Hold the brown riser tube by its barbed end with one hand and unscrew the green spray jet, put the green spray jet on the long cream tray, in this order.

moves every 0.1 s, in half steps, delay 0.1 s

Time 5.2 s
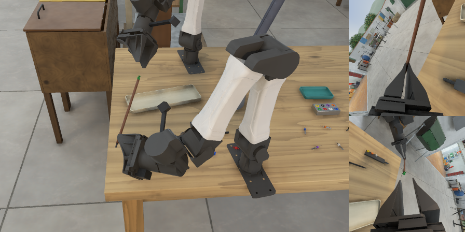C540 R479623446477551417451420465028 L468650404415530543544585529006

hold
R501512496
R499520487502500501500
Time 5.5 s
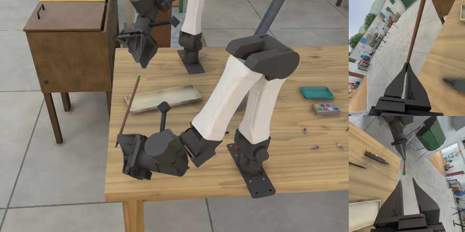C540 R479623446477550417451420465028 L468650404415530543544585529006

R499530474504498505500
R496540458504496508500
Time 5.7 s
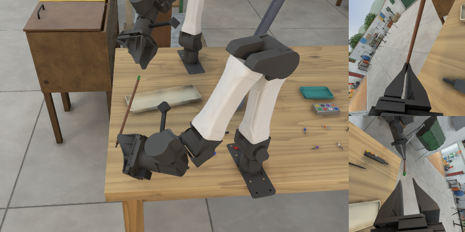C540 R479624444476551417452420464028 L468650404415530543544585529006

R494542448503496510500
R492530450501496508500
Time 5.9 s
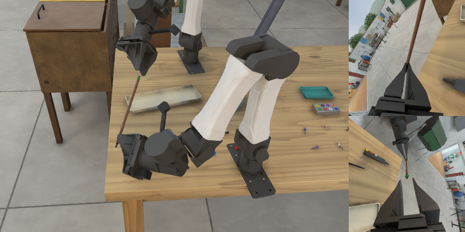C540 R479630440477552418454419462028 L468650404415530543544585529006

R491512461498498509500
R493500475
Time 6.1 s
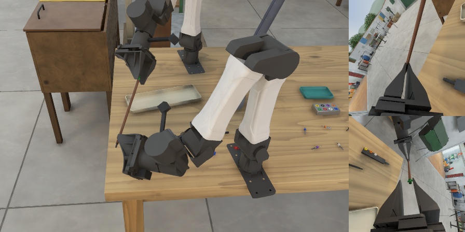C540 R478631436476552418456419461028 L468651404415530543544585529006

R496498485
hold
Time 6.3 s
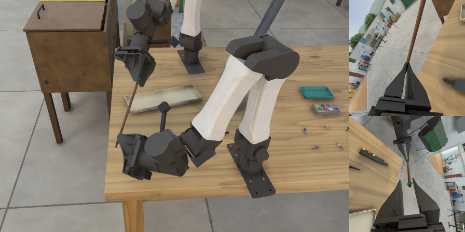C540 R478632436476551418457418462028 L468651404415530543544585529006

hold
R498498493501496506500
R498498493501494508494
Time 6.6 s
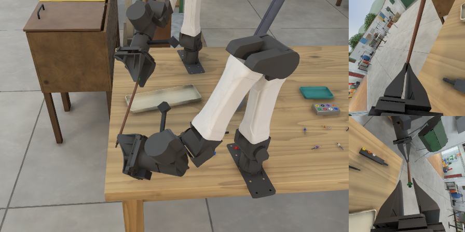C540 R478632435476551418457418462028 L468651404415530543544585529006

R499494494501494508500
R501490496500496507485
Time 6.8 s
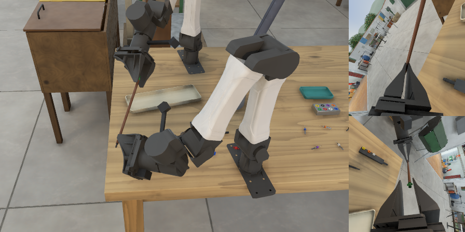C540 R478632435476551417460417461022 L468651404415530543544585529006

hold
R501498498504494508500
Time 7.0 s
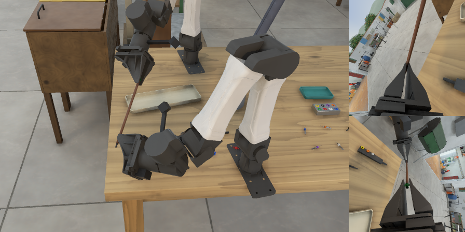C540 R478631435476550417462417461011 L468651404415530543544585528006

R501502498513474539500
R500506497525454573497
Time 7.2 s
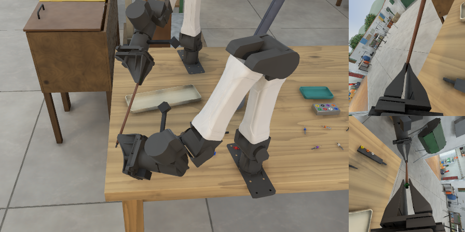C540 R478631435476551417465416459011 L468651404415530543544585528006

R501508498532440595500
R500508497534436602500
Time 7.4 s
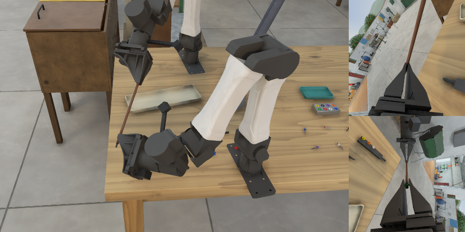C540 R478631435476551417496414448011 L468651404415530543544585528006

R501508498533434604500
R501508498535434605500
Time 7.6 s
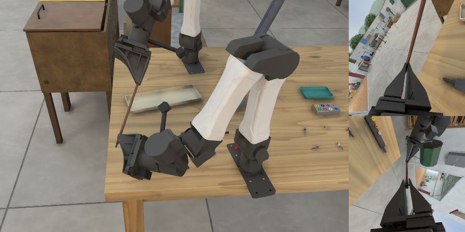C540 R477631435475551417536425444011 L468651404415530543544585528006

R503502500533434604500
R503496500533434607500
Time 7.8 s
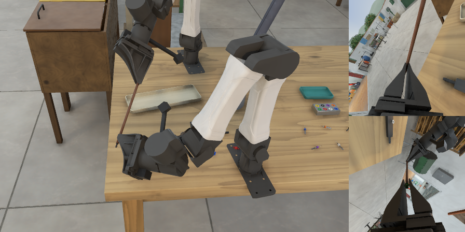C540 R477631435475550417569449449011 L468651404415530543544585528006

R502496501532436605500
R503498502532436605500
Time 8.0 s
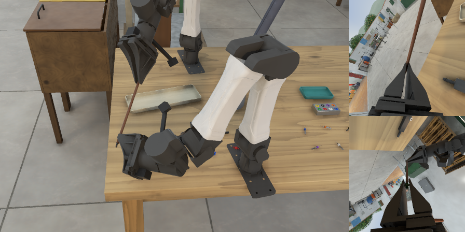C540 R477630435475549417591482462011 L468650404415530543544585528006

R503496502532436605500
R505496504533436607500
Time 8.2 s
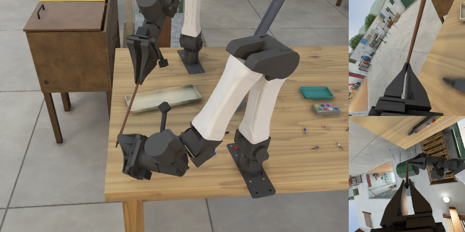C540 R477630435475549417597517481011 L468651404415530543544585528006

R504496505533436607500
R504496505532436605500
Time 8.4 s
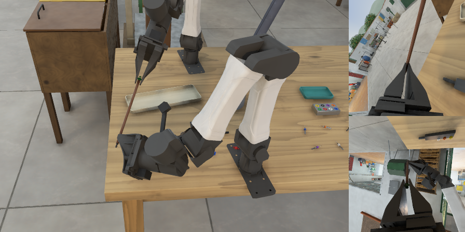C540 R476630435475549417586551504011 L468651404415530543544585528006

R504496505532438605500 L500500497
R504498505532438605500
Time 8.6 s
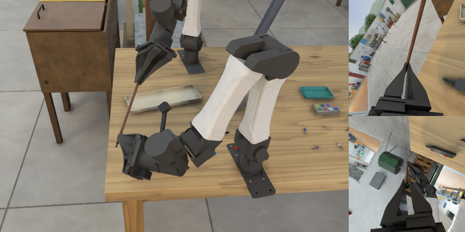C540 R477630435476549416561574526011 L468651404415530543544585528006

R504498505532438605500
R502498507530440601500
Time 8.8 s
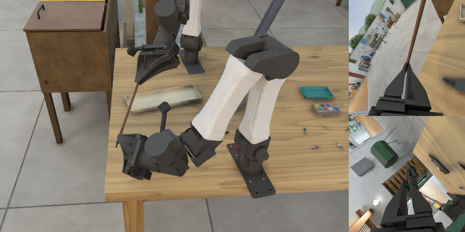C540 R477630435476549416526586543011 L468651404415530543544585528006

R502498507523454579500
R504498505516470552517
